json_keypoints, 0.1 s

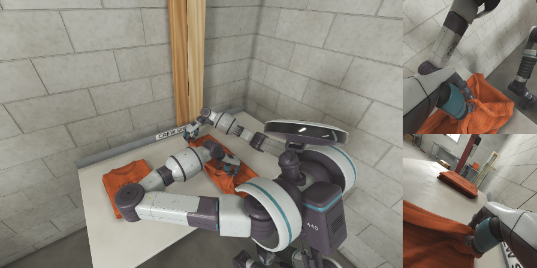R 889 20 73, 1 15 -99, 8 99 15, 0, tips 24 52 151, 30 72 154, 6 68 153. L 419 12 142, -1 -4 -100, 28 96 -4, 0, tips 23 -52 151, 30 -71 154, 6 -67 152. Base. Camera -85 572 1004, 66 -44 -61, -54 -84 2
{"right": {"points": [887.0, 2.0, 191.3, 887.8, 10.2, 71.2, 889.3, 29.9, 74.2], "thumb": [23.9, 51.8, 150.8], "index": [30.5, 72.4, 154.2], "middle": [5.9, 68.1, 152.6]}, "left": {"points": [420.7, 16.4, 262.4, 422.1, 21.2, 142.0, 416.5, 2.0, 142.9], "thumb": [22.5, -51.9, 150.9], "index": [30.1, -70.8, 154.0], "middle": [6.1, -66.6, 152.3]}, "base": [0.0, 0.0, 0.000]}

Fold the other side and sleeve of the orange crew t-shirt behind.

{"right": {"points": [888.1, -9.9, 191.3, 888.7, 1.6, 71.4, 889.8, 21.3, 75.0], "thumb": [24.2, 68.1, 144.1], "index": [29.6, 56.7, 148.2], "middle": [6.4, 65.3, 151.0]}, "left": {"points": [420.7, -5.7, 254.6, 422.3, -1.9, 134.3, 417.0, -21.3, 135.3], "thumb": [23.7, -68.2, 144.5], "index": [29.5, -56.4, 148.4], "middle": [6.3, -62.9, 150.5]}, "base": [0.1, 0.0, 0.000]}
